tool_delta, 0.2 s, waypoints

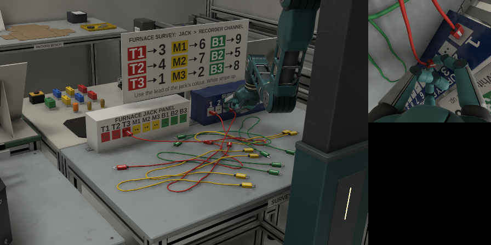R 205 673 1749, -42 72 56, -43 -69 57, 25, tips 0 29 106, 15 9 150, -14 8 150. Base. Camera 730, 1 39 92, 100 -3 0

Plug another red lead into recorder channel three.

R499506507500500500485i485491491m514491492 B500500500
